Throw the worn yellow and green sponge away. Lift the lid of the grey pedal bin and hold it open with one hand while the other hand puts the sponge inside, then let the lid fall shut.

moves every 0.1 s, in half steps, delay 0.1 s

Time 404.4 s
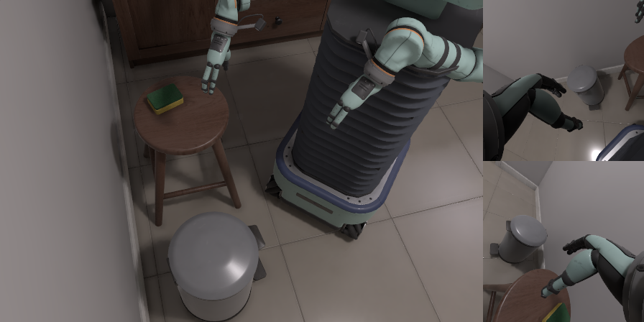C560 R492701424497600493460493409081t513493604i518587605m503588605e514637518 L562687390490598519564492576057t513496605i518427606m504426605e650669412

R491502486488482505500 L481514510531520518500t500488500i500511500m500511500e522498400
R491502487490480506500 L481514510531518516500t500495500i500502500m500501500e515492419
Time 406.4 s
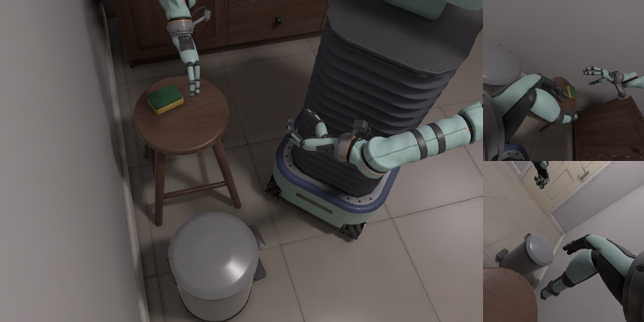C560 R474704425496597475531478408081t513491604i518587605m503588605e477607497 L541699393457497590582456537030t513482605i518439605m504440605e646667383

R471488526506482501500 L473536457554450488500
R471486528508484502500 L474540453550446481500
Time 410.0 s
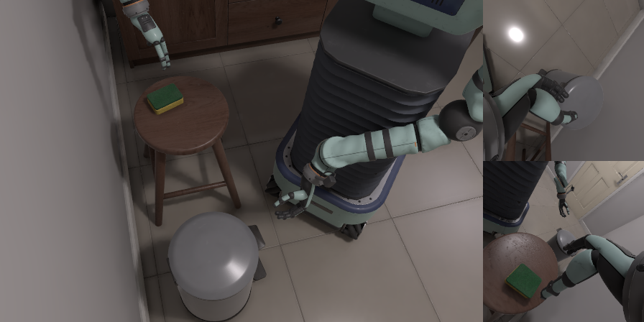C560 R451707449501600501557501418081t513491604i518587605m503588605e470602486 L534747355410519460471407523030t513482605i518439605m504439605e628681382

R502538500500500500500e492536482 L502538500e504554491
R502538500e492538482 L500538500e504556491
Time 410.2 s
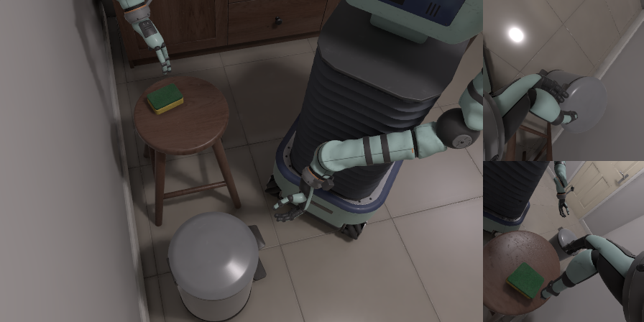C560 R451711449501600501557501418081t513491604i518587605m503588605e469606484 L534752355410519460470407523030t513482605i518439605m504439605e629687381

R502538500e491536479 L500538500e506558491
R501536502e492534475 L502536500e506558491
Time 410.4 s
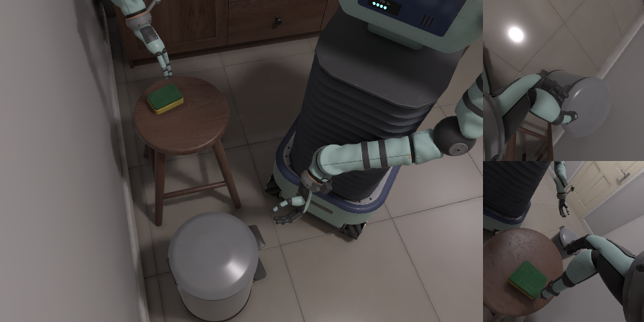C560 R451716449501600501557501418081t513491604i518587605m503588605e469610482 L534757356410519460470407523030t513482605i518439605m504439605e629694380

R502534500e492534475 L502536500e506556491
R502532500e490532473 L502534500e506556491
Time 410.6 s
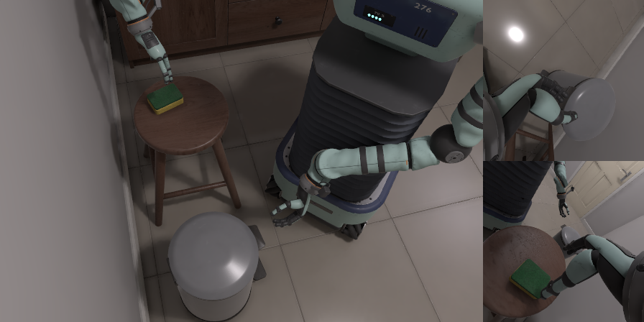C560 R451722449501600501557501418081t513491604i518587605m503588605e467615478 L534762355410519460470407523030t513482605i518439605m504439605e631703378

R504534501e491532471 L502534500e506556491
R502534500e491534471 L500534498e504558491
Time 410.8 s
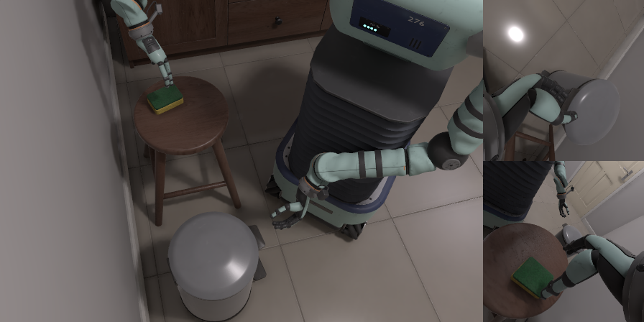C560 R451725449501600501557501418081t513491604i518587605m503588605e467616476 L534766356410519460470407523030t513482605i518439605m504439605e631706378

R502534500e490534467 L499532498e504558491
R502530500e490532463 L499528498e506558491
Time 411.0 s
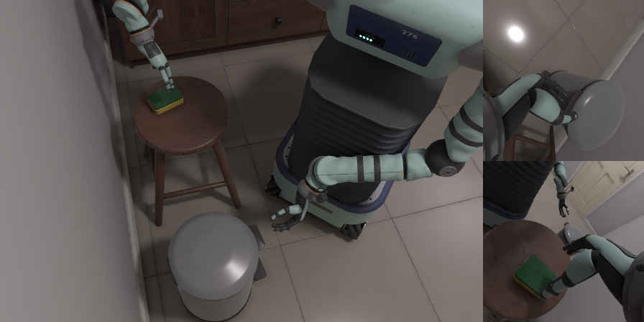C560 R451729449501600501557501418081t513491604i518587605m503588605e465620473 L534770355410519460470407523030t513482605i518439605m504439605e632713377

R502520500498500501500e492524457 L500520498498500501500e509558490
R500508500e493516468 L501508496e506540491
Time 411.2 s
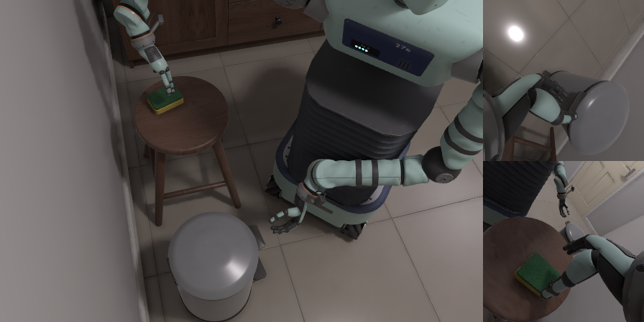C560 R451733449501600501557501418081t513491604i518587605m503588605e464623469 L533773355410519460470407523030t513482605i518439605m504439605e633719376

L499496498498500501500e499516496
R504494501498500500500
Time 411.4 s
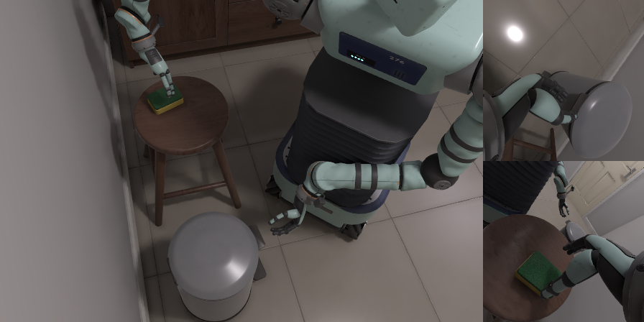C560 R451735448500600501557501418081t513491604i518587605m503588605e464624464 L533775355410518460471407524030t513482605i518439605m504439605e634724375

hold
hold
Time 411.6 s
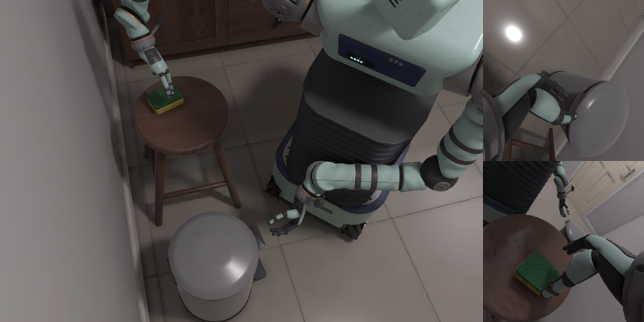C560 R451734448500600500557500418081t513491604i518587605m503588605e464623464 L533774354410517460471408525030t513482605i518439605m504439605e634724374

hold
R500518502 L496514499
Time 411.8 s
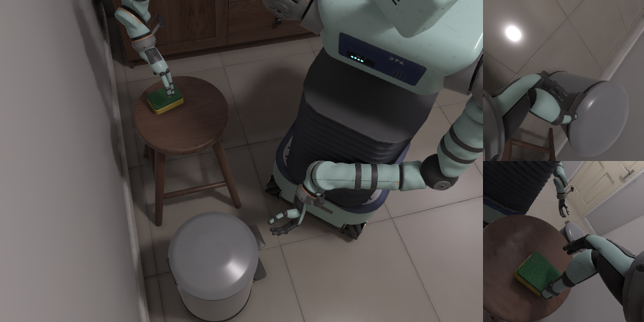C560 R451734448500600500557500418081t513491604i518587605m503588605e464624464 L533774355410517460471408525030t513482605i518439605m504439605e634724375

R499538504 L490528498
R499548504 L484530496
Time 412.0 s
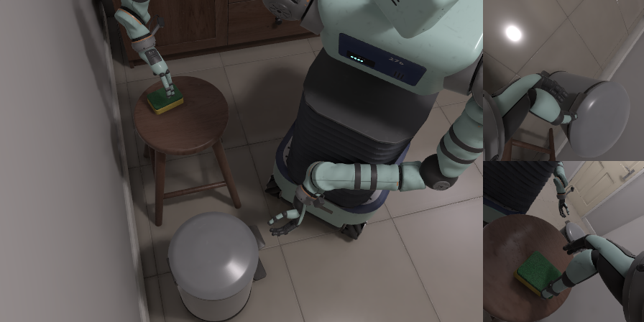C560 R451736448500600500557500418081t513491604i518587605m503588605e463625465 L533775354410518460471408525030t513482605i518439605m504439605e633724375

R499550504501500502500 L481524493t500496500i500503500m500503500
R501544502 L480516491t500494500i500505500m500505500
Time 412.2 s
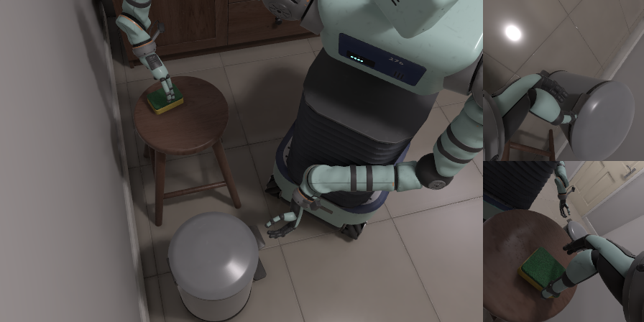C560 R450741449501600500557499418081t513491604i518587605m503588605e463631468 L531779354410517460471408525030t513482605i518439605m504439605e630724375

R503534503t500505501i500498501m500497500 L480510491t500494500i500505500m500505500
R504530501t500511501i500492501m500492500 L478502491t500495500i500505500m500505500
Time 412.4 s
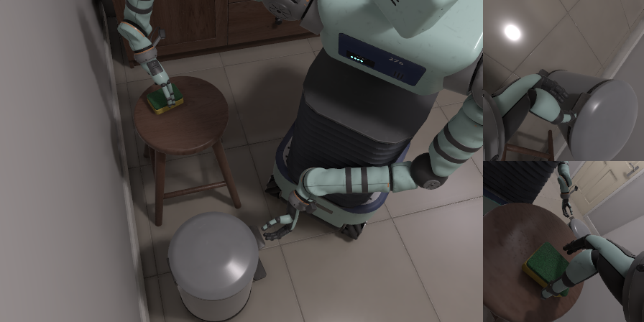C560 R450747449500600500557500418081t513491604i518587605m503588605e462636470 L528781353410517460471408525025t513479605i518442605m504442605e626724375

R502528500t500513500i500489500m500488500 L481500491t500496500i500505500m500505500
R502516500t500510500i500490500m500488500 L489498495t500495500i500505500m500505500
